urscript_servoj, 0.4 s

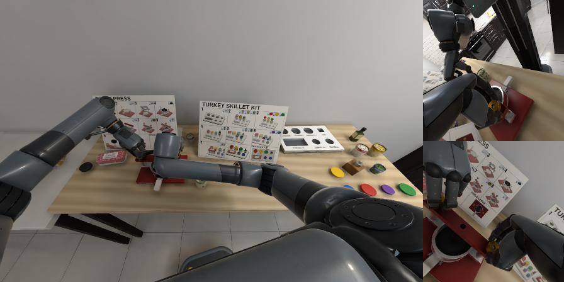R joints 39 18 -59 104 7 -97 78, 537 35 128, 1 1 -100, 99 -17 1, 21, tips 16 28 123, 25 65 124, 6 66 124, -14 43 56. L joints 59 47 -51 70 109 -96 -98, 580 199 129, 1 -1 -100, 63 78 -1, 21, tips 17 -28 123, 25 -65 124, 6 -66 124, -14 -43 56. Torso joints 792. Base. Camera 126 -21 645, 65 -18 -74, -27 -96 0
servoj([0.6876, 0.3206, -1.0247, 1.8151, 0.1165, -1.6900, 1.3676]) # right
rq_move(198) # right
set_thumb([0.016, 0.028, 0.123]) # right
set_index([0.025, 0.065, 0.124]) # right
set_middle([0.006, 0.066, 0.124]) # right
set_ring([-0.014, 0.043, 0.056]) # right
servoj([1.0241, 0.8129, -0.8927, 1.2133, 1.9018, -1.6732, -1.7062]) # left
rq_move(198) # left
set_thumb([0.017, -0.028, 0.123]) # left
set_index([0.025, -0.065, 0.124]) # left
set_middle([0.006, -0.066, 0.124]) # left
set_ring([-0.014, -0.043, 0.056]) # left
set_torso([0.792])
set_base([0.000, 0.000, 0.0000])

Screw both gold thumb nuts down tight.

servoj([0.6911, 0.3172, -1.0245, 1.8120, 0.1180, -1.6915, 1.3670]) # right
rq_move(196) # right
set_thumb([0.016, 0.027, 0.123]) # right
set_index([0.025, 0.067, 0.124]) # right
set_middle([0.006, 0.067, 0.124]) # right
set_ring([-0.013, 0.042, 0.057]) # right
servoj([1.0280, 0.8102, -0.8960, 1.2134, 1.9030, -1.6767, -1.7085]) # left
rq_move(196) # left
set_thumb([0.017, -0.026, 0.123]) # left
set_index([0.025, -0.066, 0.124]) # left
set_middle([0.006, -0.067, 0.124]) # left
set_ring([-0.013, -0.042, 0.056]) # left
set_base([0.000, 0.000, -0.0006])
